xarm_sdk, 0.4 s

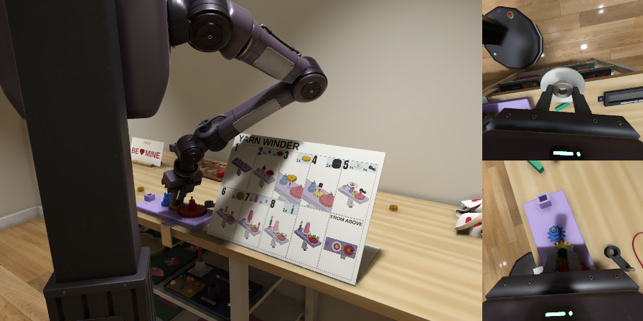R 343 -130 50, 42 24 -88, 49 -87 0, 17. L 459 161 133, 0 0 -100, 86 51 0, 38. Base. Camera -717 -160 482, 95 -16 -28, -17 -99 -2
right.set_servo_cartesian([342.8, -129.7, 50.4, 180.0, -28.7, 29.6])
right.set_gripper_position(131)
left.set_servo_cartesian([459.1, 161.2, 132.5, 179.7, 0.0, 120.8])
left.set_gripper_position(291)
base.move(0.0, 0.0, 0.0)

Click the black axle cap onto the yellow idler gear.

right.set_servo_cartesian([343.1, -129.8, 46.8, 179.6, -28.0, 30.0])
right.set_gripper_position(247)
left.set_servo_cartesian([459.7, 161.3, 133.1, 179.8, -0.1, 120.8])
left.set_gripper_position(215)
base.move(0.1, -0.1, 0.0)
